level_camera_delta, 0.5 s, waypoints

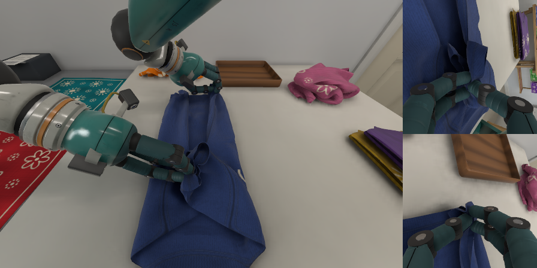R 33 206 399, 62 64 45, 76 -63 -17, 0, tips 0 -6 143, 12 7 145, -12 7 146. L -27 201 122, 79 61 1, 59 -75 -30, 0, tips 0 6 142, 12 -6 145, -12 -7 144. Base. Head 0 45. Camera 1047, 0 71 71, 100 0 0

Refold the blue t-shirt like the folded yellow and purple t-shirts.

R498502500501500498501t500509495i500491496m500490496 L496506502502501498500t500492496i500508497m500506497 B499500500 E500499
